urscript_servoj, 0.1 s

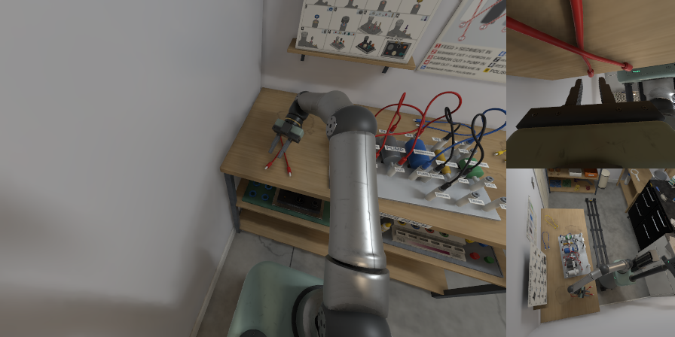R joints -11 61 11 62 22 104 35, 508 251 841, -79 25 -56, -30 -95 0, 30. Torso joints 419. Base. Camera 2 173 1422, 56 19 -80, 32 -95 0
servoj([-0.1948, 1.0580, 0.1983, 1.0849, 0.3872, 1.8146, 0.6057])
rq_move(185)
set_torso([0.419])
set_base([0.000, 0.000, 0.0000])

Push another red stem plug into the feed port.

servoj([-0.1964, 1.0460, 0.1972, 1.1151, 0.3879, 1.7895, 0.6025])
set_base([0.000, 0.000, 0.0001])
